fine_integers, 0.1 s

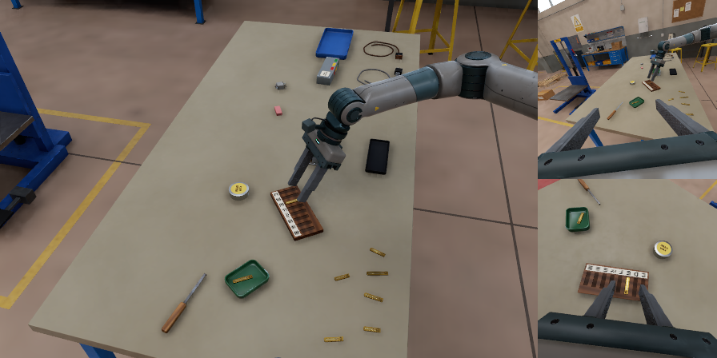R 730 -278 52, 36 30 -88, 64 -77 0, 54. L 656 308 263, 43 -83 -36, -89 -45 -4, 128. Camera 497 525 872, 27 -68 -68, -94 -33 -4
73027,-27815,5234,-27283,-9790,-6802,5407,65581,30756,26326,18641,-11889,13071,12800

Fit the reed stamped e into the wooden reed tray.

72285,-28413,10095,-27284,-9785,-6797,5410,65567,30758,26326,18640,-11895,13083,12800
